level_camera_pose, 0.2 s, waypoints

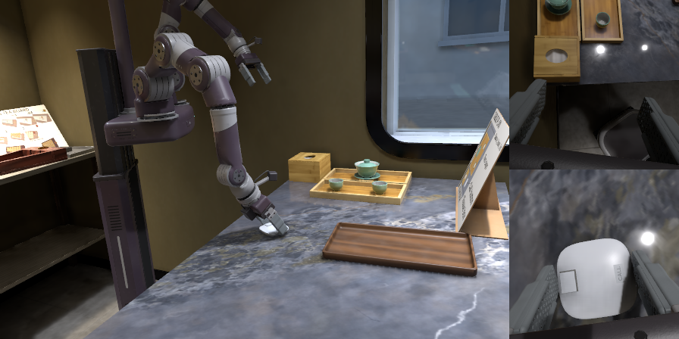R 21 479 1130, 47 83 31, 55 -1 -84, 76. L 14 85 1687, 44 82 -36, -63 0 -78, 94. Base. Camera 503, -2 26 97, 100 8 0
R505620533547583531555499416076 L504521672544582464437500422094 B500500500

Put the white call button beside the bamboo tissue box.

R506614535547583531556500417066 L503521672544582464437500422094
